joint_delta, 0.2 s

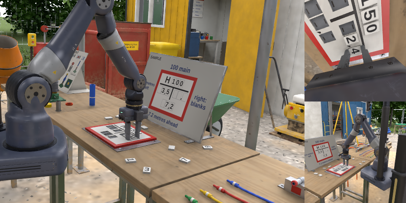R joints -20 44 99 0 37 -88, 443 136 26, 0 0 -100, 95 30 0, 35. Torso joints 516. Base. Camera 70 -1060 486, 34 91 -24, 94 -34 6

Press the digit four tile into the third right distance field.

R500496504500499501510 T499 B500500500
